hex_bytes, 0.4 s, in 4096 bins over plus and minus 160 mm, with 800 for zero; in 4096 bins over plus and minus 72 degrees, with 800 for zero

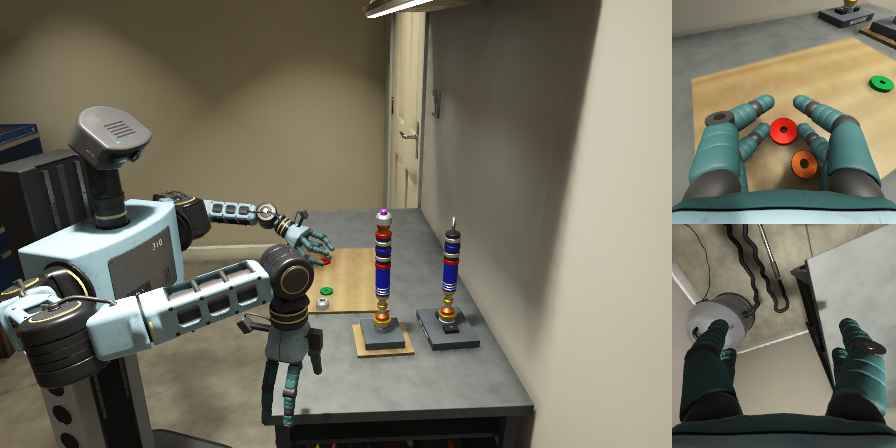R -82 550 658, 0 100 0, 31 0 95, 112, tips 19 -66 131, 19 66 131, -19 66 131, -19 -66 131. L -45 622 1346, 81 43 -39, -43 0 -90, 19, tips 19 17 131, 19 -18 131, -19 -24 133, -19 23 133. Base. Camera 658, -1 36 93, 100 2 0

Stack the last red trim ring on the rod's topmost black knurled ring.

7FC7FF8038008008000008008008008008008008008008008008008007FD80980280F7F0801CD180081B7F98007F67EF8007FD7F18008137EA800800800
